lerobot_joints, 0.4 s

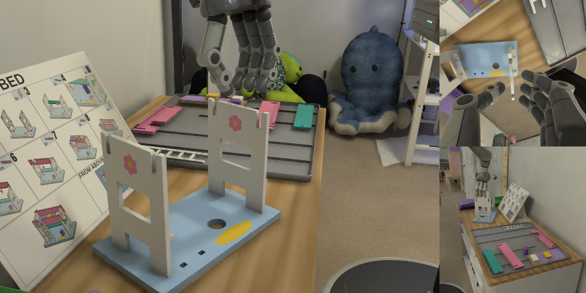R joints -57 39 -34 102 15 62 117, 510 294 252, -9 4 -99, -61 -79 2, 30, tips 0 -28 176, 30 26 178, 0 26 178, -30 26 178. Torso joints 836. Base. Camera 415 998 429, 16 -91 -39, -98 -18 1
{"j1.pos": -56.7, "j2.pos": 38.7, "j3.pos": -34.0, "j4.pos": 101.7, "j5.pos": 15.5, "j6.pos": 62.0, "j7.pos": 117.4, "grip.pos": 20, "thumb_x.pos": 0.0, "thumb_y.pos": -27.8, "thumb_z.pos": 175.7, "index_x.pos": 30.3, "index_y.pos": 25.8, "index_z.pos": 178.4, "middle_x.pos": 0.0, "middle_y.pos": 25.8, "middle_z.pos": 178.4, "ring_x.pos": -30.3, "ring_y.pos": 25.6, "ring_z.pos": 178.5, "t1.pos": 836.2, "forward.pos": 0.0, "left.pos": 0.0, "turn_left.pos": 0.0}

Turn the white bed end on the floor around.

{"j1.pos": -60.0, "j2.pos": 42.9, "j3.pos": -33.8, "j4.pos": 101.8, "j5.pos": 14.1, "j6.pos": 55.4, "j7.pos": 118.2, "grip.pos": 20, "thumb_x.pos": 0.0, "thumb_y.pos": -27.8, "thumb_z.pos": 176.5, "index_x.pos": 30.3, "index_y.pos": 25.8, "index_z.pos": 178.5, "middle_x.pos": 0.0, "middle_y.pos": 25.8, "middle_z.pos": 178.5, "ring_x.pos": -30.3, "ring_y.pos": 25.6, "ring_z.pos": 178.6, "t1.pos": 836.2, "forward.pos": 0.0, "left.pos": 0.0, "turn_left.pos": 0.0}
